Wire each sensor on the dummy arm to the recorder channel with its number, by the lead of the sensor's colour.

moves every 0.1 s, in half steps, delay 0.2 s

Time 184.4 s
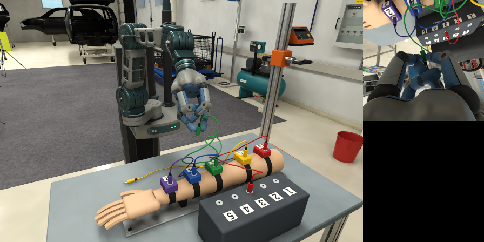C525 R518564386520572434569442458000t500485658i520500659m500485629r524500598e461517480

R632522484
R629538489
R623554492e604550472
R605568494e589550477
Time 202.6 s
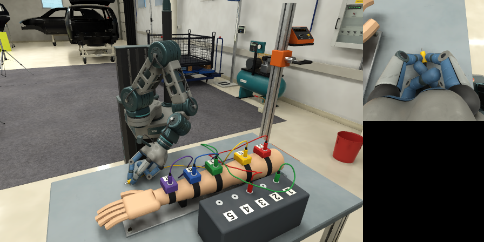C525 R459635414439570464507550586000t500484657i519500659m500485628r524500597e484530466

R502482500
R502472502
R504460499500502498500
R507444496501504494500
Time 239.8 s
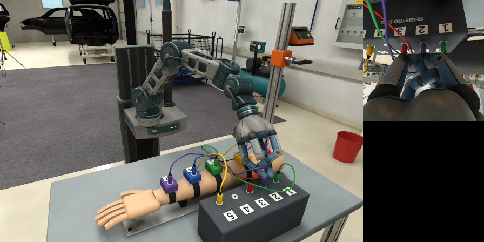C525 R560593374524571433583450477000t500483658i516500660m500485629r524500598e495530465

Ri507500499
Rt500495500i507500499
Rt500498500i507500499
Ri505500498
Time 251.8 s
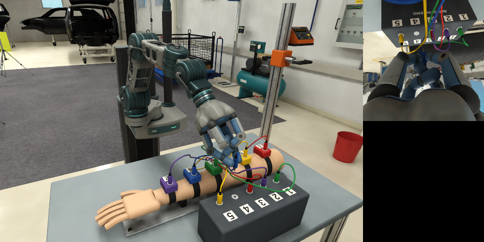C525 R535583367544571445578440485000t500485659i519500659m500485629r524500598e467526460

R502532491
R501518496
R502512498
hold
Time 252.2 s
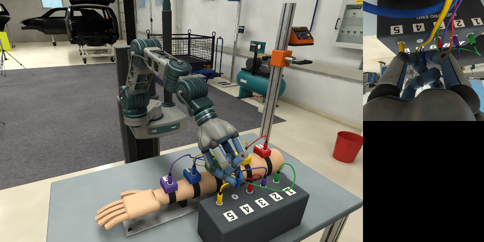C525 R536592364544570444578439485000t500485659i519500659m500485629r524500598e468528458

hold
hold
hold
hold
hold
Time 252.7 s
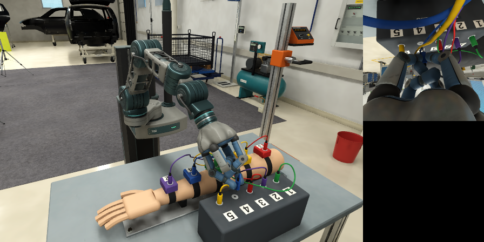C525 R537593364544570444578439485000t500485659i519500659m500485629r524500598e468528457

hold
R500502498498500502500
R500504498497500505500
R500506500495500507500
R500506500495500507500
R500504500497500507500
R500504500497500505500
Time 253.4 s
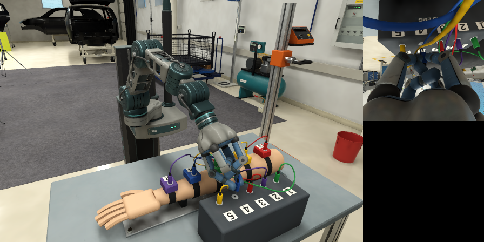C525 R536594363542570443580442487000t500485659i519500659m500485629r524500598e470528458

R500502500498500502500
hold
hold
hold
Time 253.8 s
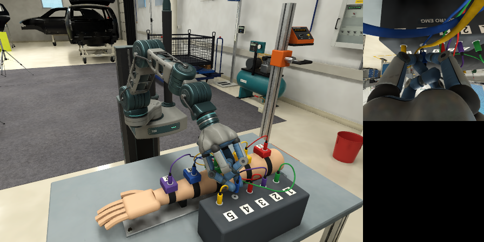C525 R536594363540571442582444487000t500485659i519500659m500485629r524500598e471528458

hold
R500504500
R500506500
R500508500
R500508500
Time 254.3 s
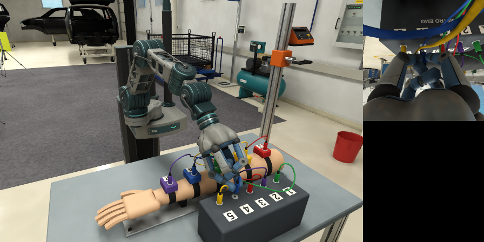C525 R536595363540571442582444487000t500485659i519500659m500485629r524500598e471528458

R500510500
R500508500
R500508500
hold
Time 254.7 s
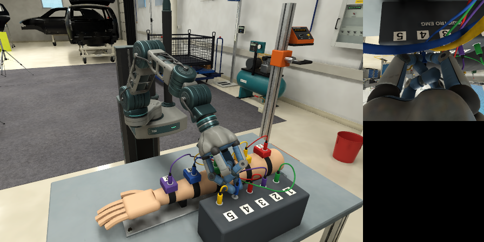C525 R536597363540571442582444487000t500485659i519500659m500485629r524500598e471529458

R500506498
hold
hold
R500506502500508500500
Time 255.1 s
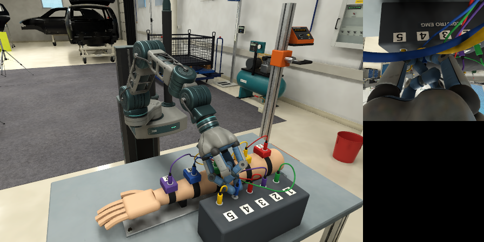C525 R536597363540571442582444488000t500485659i519500659m500485629r524500598e471529457

R500508502500510500500
R502510500500496502500
R501510494500482502500
R499510494500488502500
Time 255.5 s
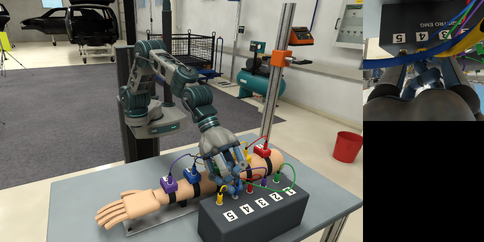C525 R537597363540571441582444488000t500485659i519500659m500486630r524500598e472529458

R500508500500504500500
hold
hold
hold
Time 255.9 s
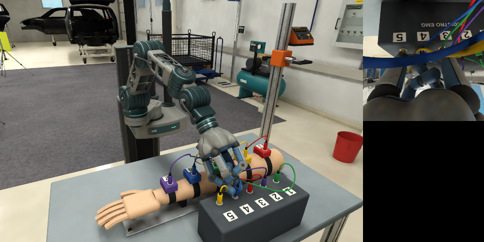C525 R536597363540570441582444488000t500485659i519500659m500486630r524500598e471529457

hold
R498508500502508502500
R498510498502510502500
R500510500500496500500
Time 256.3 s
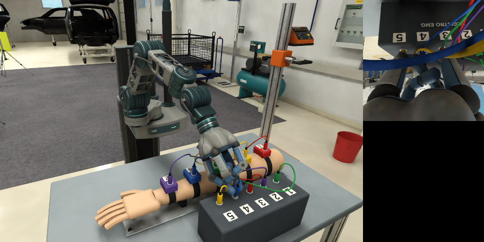C525 R536597363539570441581444486000t500485659i519500659m500486630r524500598e471529458

R502510502500482500500
R500510500500490502500
R500510500500504502500
hold
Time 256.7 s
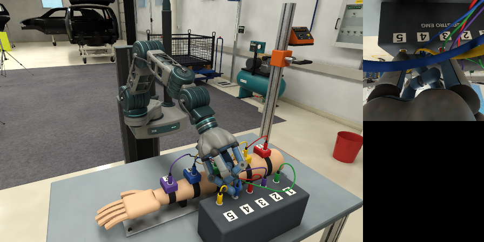C525 R536597363542570442582444490000t500485659i519500659m500486630r524500598e470529457

R500510498502504500500
hold
hold
R500506500
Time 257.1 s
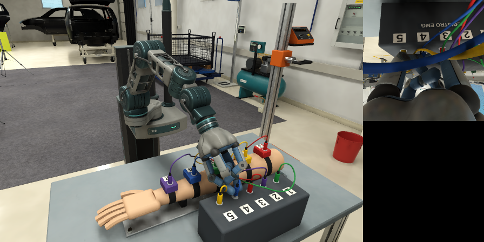C525 R536598363540570441581443487000t500485659i519500659m500486630r524500598e471529457

R500506500
R500508500500504502500
R500508502500510502500
R500510502500504500500
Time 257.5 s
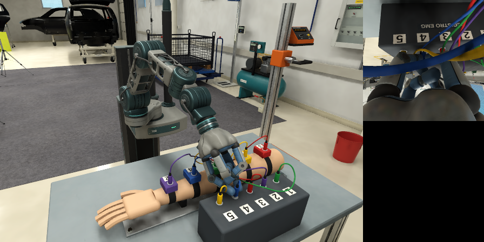C525 R536598363539571441582444487000t500485659i519500659m500486630r524500598e471529458

R502512498500486500500
R499510494502482502500
R500510498502496502500
R500510500500508500500
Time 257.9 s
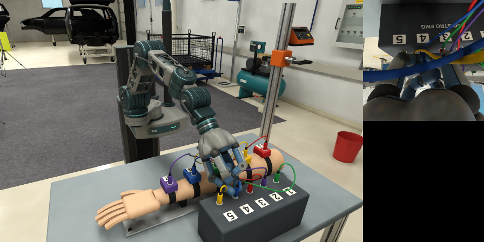C525 R536598363542571443582444490000t500485659i519500659m500486630r524500598e470529457

hold
hold
hold
Rt500488499i506500500
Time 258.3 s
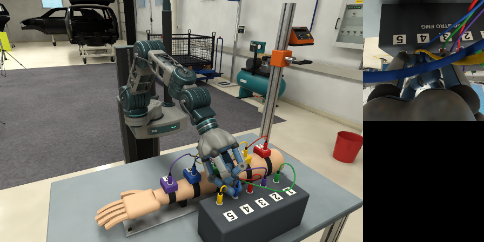C525 R536598363540570441581443488000t500485659i519500659m500486630r524500598e471529457

Rt500490498i508500500
Rt500490498
Rt500488499i507500500
Rt500496500i501500499
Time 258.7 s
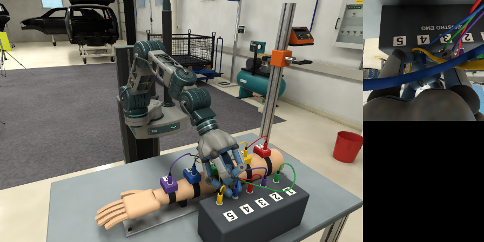C525 R536599363540571441582444488000t500476656i525500659m500484629r524500598e471529457

Rt500500501i498500499
Rt500504502
Rt500503501i498500499
hold
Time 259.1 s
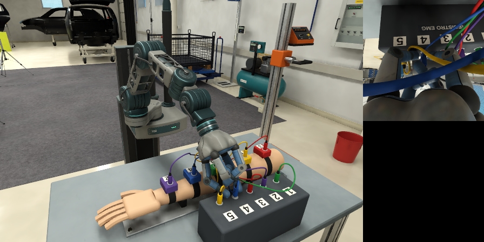C525 R536599363540571441582444488000t500474657i525500658m500484629r524500598e471529457

Rt500501500
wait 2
R504490499499500504500
R506482499495500507500
R508476500494500509500
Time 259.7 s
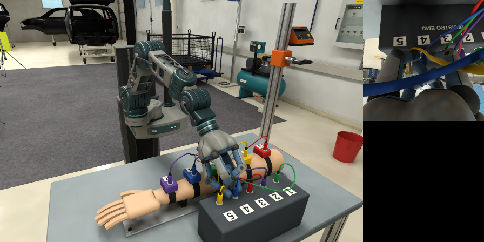C525 R536599363539571441582445488000t500476658i524500658m500484629r524500598e472529457

R506476501496500509500
R504480499495500507500
R502488498497500505500
hold
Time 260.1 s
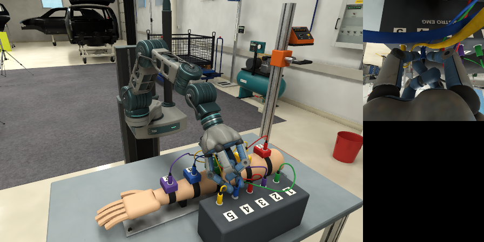C525 R537594363535571439586449490000t500475658i524500658m500484629r524500598e474528459

hold
R500500500
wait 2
Rt500512500i493500500
hold
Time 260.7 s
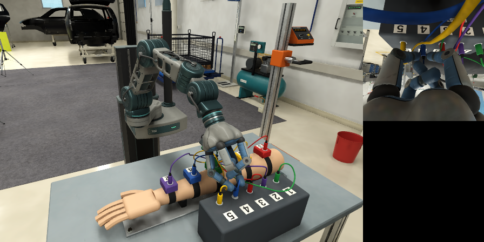C525 R538594363534571438586450490000t500476658i524500658m500484629r524500598e474528459

Rt500514499i493500500
Rt500514497i492500499
Rt500517495i492500500
Rt500519493
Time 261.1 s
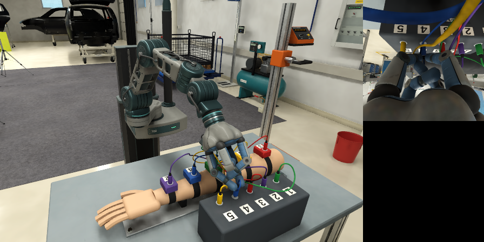C525 R538594363534571438586450490000t500484660i518500658m500486630r524500598e474528459

Rt500524488i492500499
Rt500521488i489500497
Rt500521486
Rt500520487
